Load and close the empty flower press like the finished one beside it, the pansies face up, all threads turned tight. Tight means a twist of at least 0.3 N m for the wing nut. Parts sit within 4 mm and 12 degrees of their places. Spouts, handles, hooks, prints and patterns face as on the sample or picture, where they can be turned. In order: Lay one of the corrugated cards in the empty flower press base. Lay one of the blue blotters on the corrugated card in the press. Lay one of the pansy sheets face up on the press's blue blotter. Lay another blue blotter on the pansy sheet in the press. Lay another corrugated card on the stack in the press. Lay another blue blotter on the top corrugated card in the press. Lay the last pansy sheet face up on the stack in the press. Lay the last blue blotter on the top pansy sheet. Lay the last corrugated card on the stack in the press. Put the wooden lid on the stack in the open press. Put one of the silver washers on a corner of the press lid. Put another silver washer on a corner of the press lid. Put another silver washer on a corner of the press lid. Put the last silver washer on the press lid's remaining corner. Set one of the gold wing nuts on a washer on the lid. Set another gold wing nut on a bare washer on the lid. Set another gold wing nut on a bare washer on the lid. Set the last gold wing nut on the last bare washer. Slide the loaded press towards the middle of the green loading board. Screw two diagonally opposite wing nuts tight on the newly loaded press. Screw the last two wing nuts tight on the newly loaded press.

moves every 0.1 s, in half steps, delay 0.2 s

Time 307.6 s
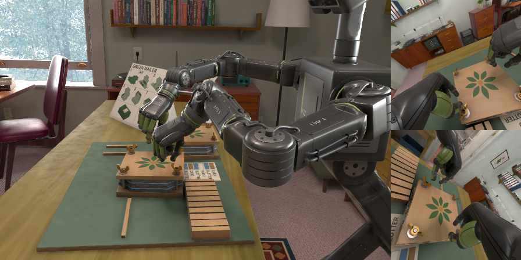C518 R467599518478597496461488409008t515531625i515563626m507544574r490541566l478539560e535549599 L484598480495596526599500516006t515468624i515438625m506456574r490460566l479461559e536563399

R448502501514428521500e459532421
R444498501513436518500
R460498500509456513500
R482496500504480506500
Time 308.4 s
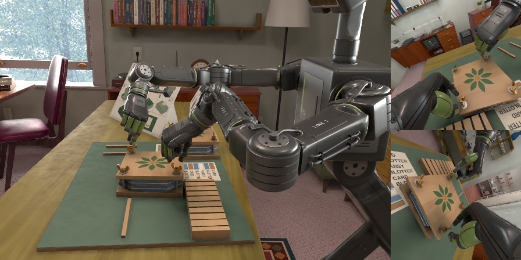C518 R452599517465593488533500406008t515531625i515563626m507544574r490541566l478539560e524558578 L489598480496596528599500516007t515469625i515438625m506456574r490460566l479461559e537564397

R502500501
R502500501 L500500500
hold
R502498501
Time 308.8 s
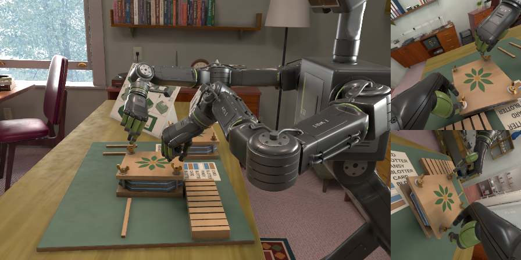C518 R452599517465593488533500405008t515531625i515563626m507544574r490541566l478539560e524558578 L488598480496596528599500516007t515469625i515438625m506456574r490460566l479461559e537564397

hold
hold
R504518502 L505520503500504500500
R504536502500506500500 L509538505497514501500
R503530499501536494500 L507528504491542500500e513500484
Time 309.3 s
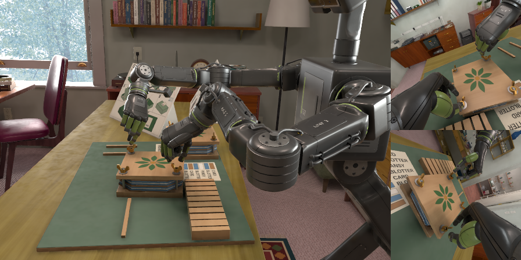C518 R452600518465593488533500405008t515531625i515563626m507544574r490541566l478539560e524559578 L489600480496596528599500515007t515469625i515438625m506456574r490460566l479461559e537565397

R502508496501570489500 L501508503484570501500e512474477
R503496495500584487500 L500496504482584504500e507464481
R502494496497584487500 L502494505483584507500
R497496496496582487500 L500496504485582508500
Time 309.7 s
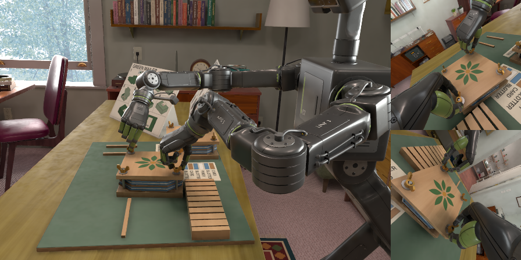C518 R452605518468595500499500400008t515531625i515563626m507544574r490541566l478539560e526560582 L489604481504598519598500479008t515470625i515438625m506456574r490460566l479461559e539564394

R496496498493584487500i500499499 L502496505486582511500
R498496499492584489500 L504496505487584516500
R497496501489586490500 L505496503489586517500
R499496502487590491500t501501499i500499500 L505498503493590519500t500499499
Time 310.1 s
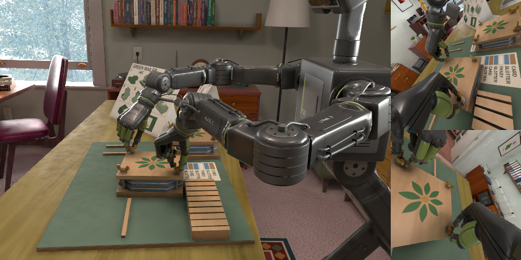C518 R451605517482598513442500419008t515530625i515563625m507544574r490541566l478539560e526555585 L489604481505600504568500427008t515470625i515437625m506456574r490460566l479461559e539560393

R498496504486594493500 L506498501494592521500e489510517
R498496504485596495500 L507498499497596523500e485502521
R500498504483598498500 L505498498502598523500
R503498504483602503500t500503499i500497499 L505500498506602523500t499499500i500501500
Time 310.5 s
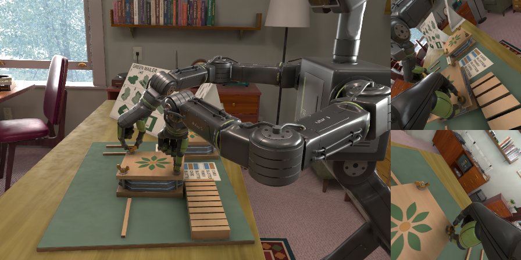C518 R451604517498600509402500481008t515531624i515563625m507544574r490541566l478539560e524551579 L489604481489599500499500400008t516470624i515437625m506456574r490460566l479461559e537561397

R503498504482608504500t501507499i501492498m500500498r500500498l501501498e483502435 L505500496511608523500e477518540
R503498504482610509500t501510498i501490497m500500497r500500497 L501500494516612522500t498498500
R505498503485612512500t501510497i501490497m500500497l501501497 L499500493520614519500i500501500
R506498501486614515500t502506498i501495498m500500497r500500497 L500500496520600514500e467500564
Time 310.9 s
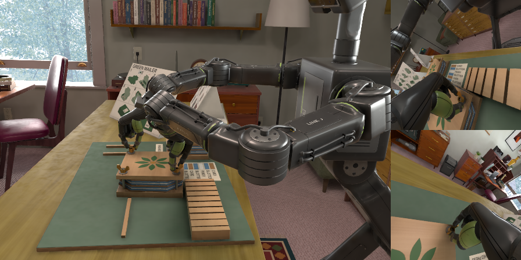C518 R451604518497600497417500556002t514534623i516558624m507544572r490541564l479540558e521552567 L490604480481596521428501430008t516469624i515437626m506456574r490460566l479461559e532564405

R507500499489614517500t502502500i500499500m500500497r500500497l500500498 L501498498512558506500
R508500497495600515500t502499501i499503502m500500497l500500498e503506389
R506500496497558510500t502498501i499505502m500500497r500500497l500500498
Rt502496501i499506501r500501498l500501498
